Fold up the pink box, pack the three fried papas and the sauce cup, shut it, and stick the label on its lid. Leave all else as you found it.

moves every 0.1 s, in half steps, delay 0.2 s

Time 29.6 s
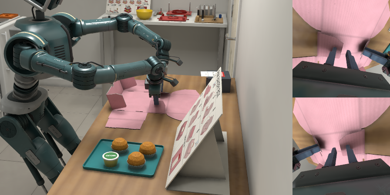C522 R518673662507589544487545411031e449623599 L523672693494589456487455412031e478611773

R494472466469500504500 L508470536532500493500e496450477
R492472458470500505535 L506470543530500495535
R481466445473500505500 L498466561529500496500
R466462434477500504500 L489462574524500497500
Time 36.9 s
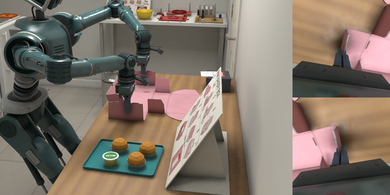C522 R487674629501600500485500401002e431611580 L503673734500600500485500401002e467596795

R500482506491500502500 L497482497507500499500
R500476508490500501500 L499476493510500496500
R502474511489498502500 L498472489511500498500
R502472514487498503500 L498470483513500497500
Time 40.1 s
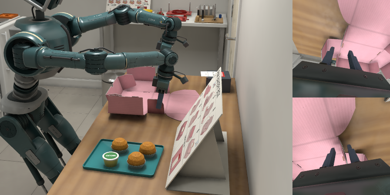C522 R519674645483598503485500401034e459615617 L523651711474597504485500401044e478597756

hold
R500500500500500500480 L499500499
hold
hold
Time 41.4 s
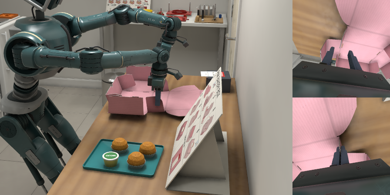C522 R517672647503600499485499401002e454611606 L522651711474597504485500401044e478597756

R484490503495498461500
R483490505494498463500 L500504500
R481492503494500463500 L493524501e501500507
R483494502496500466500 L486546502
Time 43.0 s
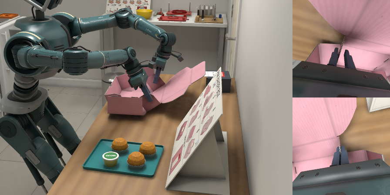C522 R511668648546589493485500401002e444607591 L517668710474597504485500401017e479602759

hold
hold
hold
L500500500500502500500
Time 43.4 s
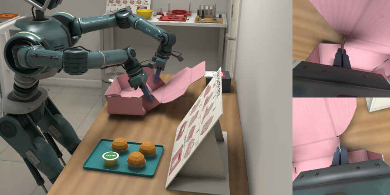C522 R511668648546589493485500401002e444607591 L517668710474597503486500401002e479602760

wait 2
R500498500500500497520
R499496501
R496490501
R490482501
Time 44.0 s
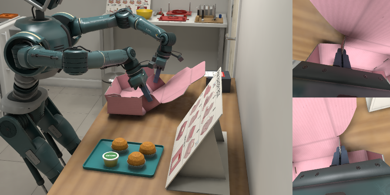C522 R511668648546588493485500401007e443607591 L517668710474597503485500401002e479602760

R477456502
R464434505500500500540 L499500501500500497500
R461440505503508503540 L497500503499500487500
R466462501505520506540 L493500504497498479500
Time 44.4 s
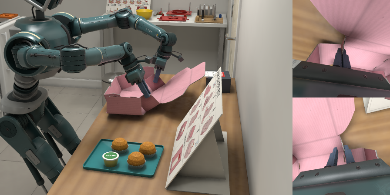C522 R508661648547588493485500401026e442605590 L517668709473596504485500401002e479602759

R476480500508528506540 L490500504496498471500
R484494501509532508540 L487500503495500467500
R489498499509534508540 L484500503495502467500e482464543
R490498498509536508538 L484502503495502467500
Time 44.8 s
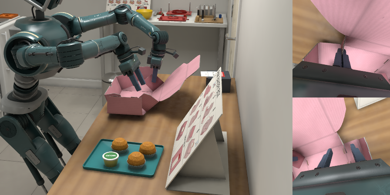C522 R501653649543590490469504405062e440600589 L515668710490599501486500401002e478598766

R490498498509536508500 L484502503495500467500
R489500499509536508500 L486504502496500469500
R487500501509536508500 L486504502496500471500
R489500499511536509500e504492507 L487504501497502473500
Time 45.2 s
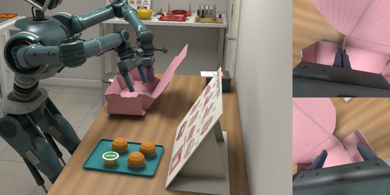C522 R499653649534593487445508417098e442600591 L511668711515599498486500401002e474592776

R489502499512534508500 L490506501498502477500
R487500501511534506500 L493504501498500483500
R487500501509536508500 L496502501499500490500
R489500502509536508500 L499502501
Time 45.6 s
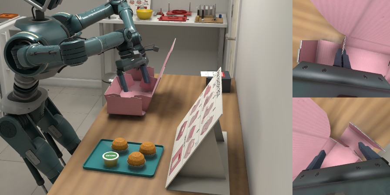C522 R496653649525596487424511436105e442599592 L509669711533594495486500401002e471588779

R487502501509534508500
R487502501509534508500
R487502501509536508500
R487500501509536508500
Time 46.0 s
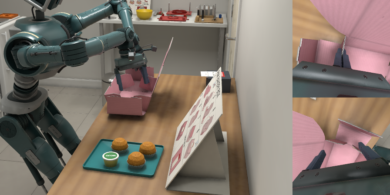C522 R493653649515598489408510463105e443600593 L509669711536593495486500401002e471588780

R489500502511534506500
R489500502511534506500
R489500502511534509500
R489500502509534508500
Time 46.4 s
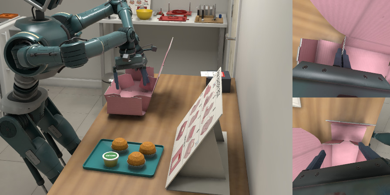C522 R490653649508599493401507486105e443600592 L509669711536593495486500401002e471588780

R489502502508530506500
R491500502507522505500
hold
R500500500501502501500
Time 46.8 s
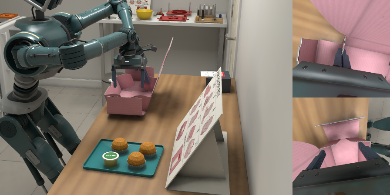C522 R488653650502600498401502511105e442602591 L509669711536593495486500401002e471588780

hold
R500500500500500500500
R500504500500500500497
R496520501
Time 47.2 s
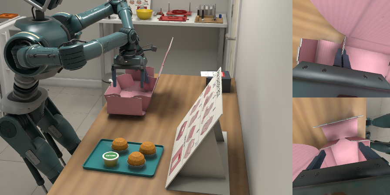C522 R487653650501600500401501514105e442602591 L509669711536593495486500401002e471588780

R494536502
R496538501500502500500
R499530501
R500522500
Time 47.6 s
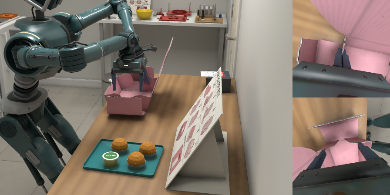C522 R487659650501600500401501514102e442605590 L509669711536593495486500401002e471588780

R500516500e500500500 L500500500500500500516
R500514500
L500496500
R497514500 L497490500
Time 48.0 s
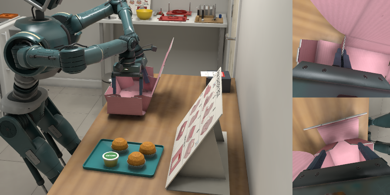C522 R487661650501600500401501515102e442605590 L508669711535593495486500401009e471588780

L493480501
L483454502
L474428504500500500540e473460518
L470416511500500500540e466456525
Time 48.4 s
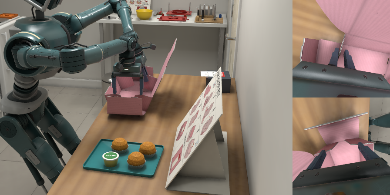C522 R487661650501600500401501515102e442605590 L507666711536593495486500401018e470587780

L471416518497500503540e464466535
L477438523489500512540
L484464527480502523540
L492480534476504527540
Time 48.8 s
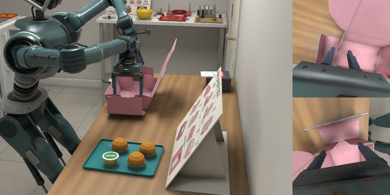C522 R487661650501600500401501514102e442605590 L500648714534594492485497401044e463579787

L494488538474504525540
L497496535472504522540
L498506531470504521535
L498512528471504518500
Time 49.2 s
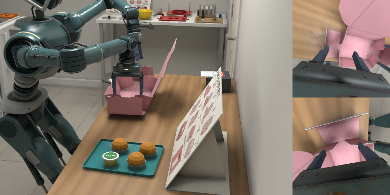C522 R487661650501600500401501514102e442605590 L498644723514595471485473405085e456588804

L500516527469506517500
L500520527469506517500
L500522524469506517500
L499526517469506517500
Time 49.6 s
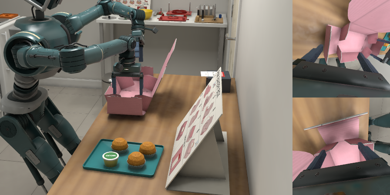C522 R487661650501600500401501514102e442605590 L498646728502587451486452413110e451597812

L498536510472504514500
L498560494484502509500e501520501
L496580477e518516490
L496576471e524516484
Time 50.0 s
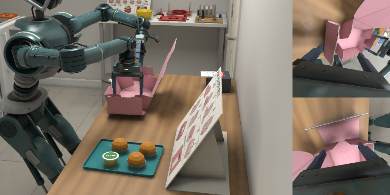C522 R487661650501600500401501514102e442605590 L497656731491574433489433427110e448607817

L496558477
L498536486
L499518490
hold
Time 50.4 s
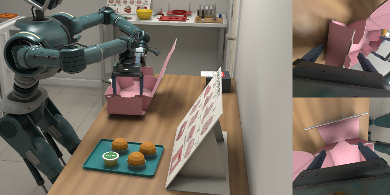C522 R487661650501600500401501514102e442605590 L496668726490574434490433427110e452609815

hold
hold
L496496490504500499500
L494490478509498498500
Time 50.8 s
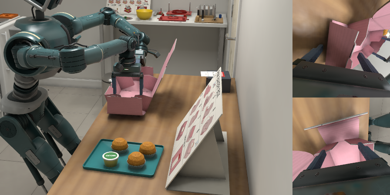C522 R487661650501600500401501514102e442605590 L496669725490574434490433426110e452610814

L495486473516498497500
L496484477524500497500
L497482476524500497500
R497514500500500500486 L497480473521500497500
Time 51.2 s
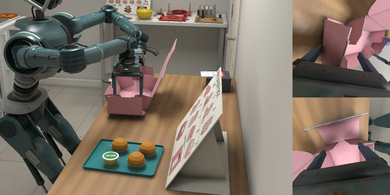C522 R487661650501600500401501514102e442605590 L495667721492580441489440420110e455607812

R497516503500498500500 L496480471517500498500
R497518503500498500474 L495480470510500499500
R497518503 L496480469
R497518505500498503478 L497480470496500501500
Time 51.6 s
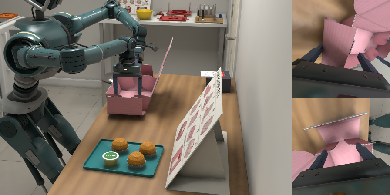C522 R487662650501600500401501514082e442605590 L494662715494589455488454412110e461598803

R497518505 L497480476486500502500e499500501
R497518505500500503482 L498482483476500503500e489514521
R497520505 L498482486467500505500e486532529
R498518504 L498484486463500506500e482542534
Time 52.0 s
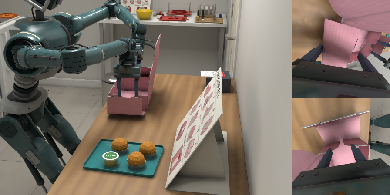C522 R487663651501600499401501513055e443606591 L493658710493586449489448415110e462597801

R497518503 L499486487463500506500e483544532
L499488490466500504485e484538525
L502500493479500503500e492526512
L502510493
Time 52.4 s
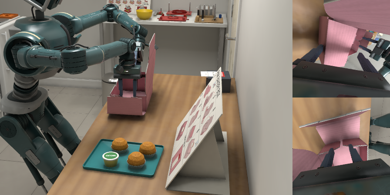C522 R487664651501600499401501514047e443606591 L493654708490567426491426434109e458606809

hold
hold
hold
hold
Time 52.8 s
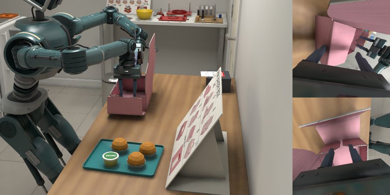C522 R487664651501600499401501514046e443606591 L493655707490564424491424436095e458608809

hold
L501526501507500499484
L503548503516500497482
L503544500524500497500
L502530496531500496490
L500524494536500495500
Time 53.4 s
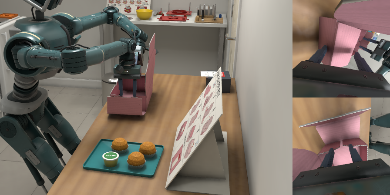C522 R487664652501600499401501513047e443606591 L493661708491571430490429430078e460606806

L500524494536500495493
L500524497536500495500
L500524497534500494491
L504522502533500489500e519456443
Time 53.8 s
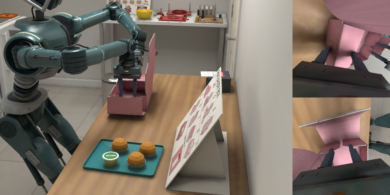C522 R487664652501600499401501514047e443606591 L493665707493585448489448415066e464599799

L507522499529498485490
L510522505527498476489
L507520505523498472490e505474463
L507518507519498470490e507494478
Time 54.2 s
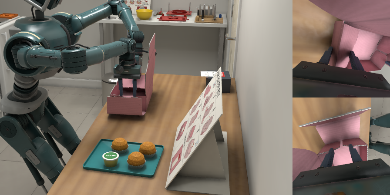C522 R487664652501600499401501513047e443606591 L494670708501596472486473405049e468590787

L507518507516496467490e508500482
L506516510515494468483e508504482
L508516512512494471490e509512486
L508520512504498478490e507516496
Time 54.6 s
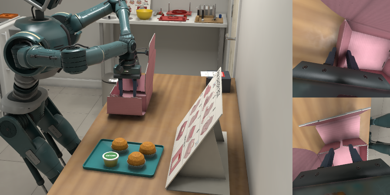C522 R487664652501600499401501514047e443606591 L495673710524596489485492401031e470586781

L506522513499500484490
L504520510499500493491
L504518507501498499494
L502518506503498503495
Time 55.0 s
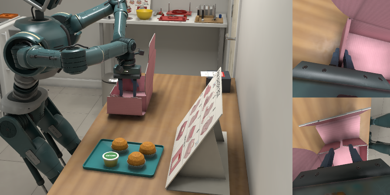C522 R487664652501600499401501514047e443606591 L496675712543590493486499401011e471588780

hold
hold
hold
hold
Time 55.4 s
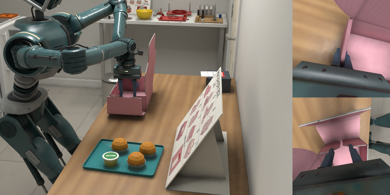C522 R487664652501600500401501514046e443606591 L496675713543590494486500401009e471588780

L503516503
hold
L503522503500500503509
L503530503e510526505
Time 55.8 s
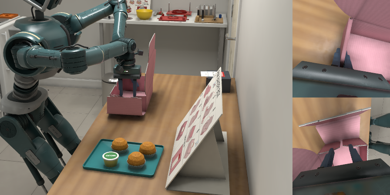C522 R487664652501600500401501514046e443606591 L496675713543590494486500401009e471588780

L503538503e512536505
L503536503e511540509
L500536503
L501538504
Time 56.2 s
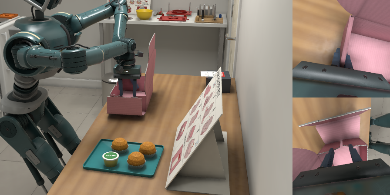C522 R487664652501600499401501514046e443606591 L496677713543590494487500401010e472591780

L503538503
L503540503500500500509
R497510500
R497500500
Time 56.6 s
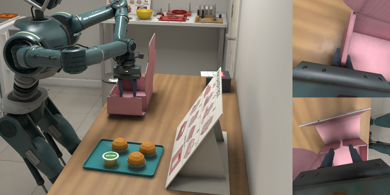C522 R487664652501600500401501514047e443606591 L496679713541591494487500401010e472593781

R495476494500498503540 L505530503
R487446482501498501540 L505522503
R484442476504492499540 L505514503
R490466482509478495540 L505508503
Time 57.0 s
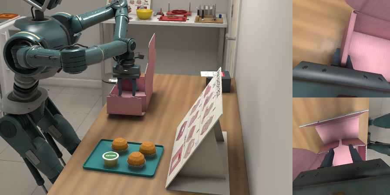C522 R486662651500600499401500513051e442605591 L496679713540591494486500401010e472593781

R497484487512468495540 L505504503
R498490486513466494532
R498490483513466494500
R497490481515466492500
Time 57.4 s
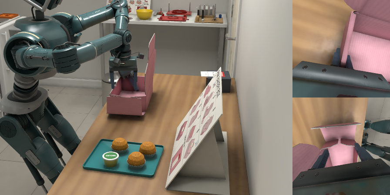C522 R483653647502600506400502498087e436604585 L496679713541591494486500401010e472593781

R497492484515466492500
R497492481512466492500
R498494483512466492500
R498496483513466494500
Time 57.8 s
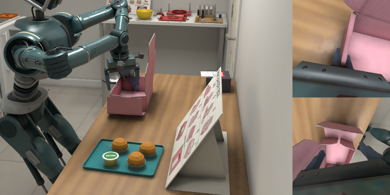C522 R482650643505598517404510473110e429607579 L496679713541591494487500401010e472593781

R500496482513468491500e475510484
R499498484512468489500e471506483
R501500489512468487500
R503500489512470484500
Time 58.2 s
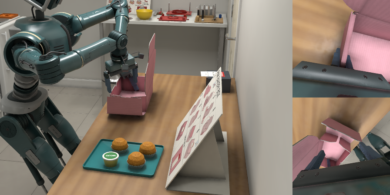C522 R482649639506596528415519451110e424609575 L496679713541591494487500401010e472593781

R505502488514472482500
R503502489514470482500
R505504490514470482500
R506504492514472480500
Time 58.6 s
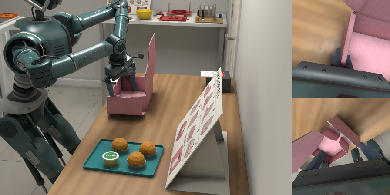C522 R482649636509592539432534436110e418612571 L496679713541591494487500401010e472593781

R505504493512472481500
R505506493514470482500
R505508493514470482500
R503508495512472481500
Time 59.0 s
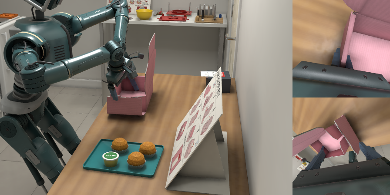C522 R483649634512585552457551426110e412616569 L496679713541591494487500401010e472593781

R503508497512472481500
R503510500514470482500
R504530507511478485500
R506566519505490493500e505518503
